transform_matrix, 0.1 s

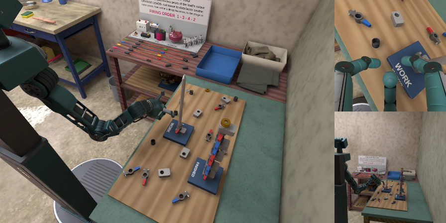R 370 -418 78, 44 -50 -75, -82 -56 -11, 41, tips 0 -30 146, 30 17 153, 19 -11 99. Base. Camera -255 -682 842, 63 27 -73, 40 -91 2
matrix: 0.363 -0.823 0.437 0.370 -0.665 -0.557 -0.497 -0.418 0.652 -0.110 -0.750 0.078; gripper: 0.041; thumb: 0.000 -0.030 0.146; index: 0.030 0.017 0.153; middle: 0.019 -0.011 0.099
base: 0.000 0.000 0.000

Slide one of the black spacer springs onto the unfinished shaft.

matrix: 0.391 -0.809 0.439 0.409 -0.633 -0.582 -0.510 -0.417 0.668 -0.079 -0.740 0.069; thumb: 0.000 -0.030 0.147; index: 0.030 0.017 0.152; middle: 0.019 -0.010 0.099
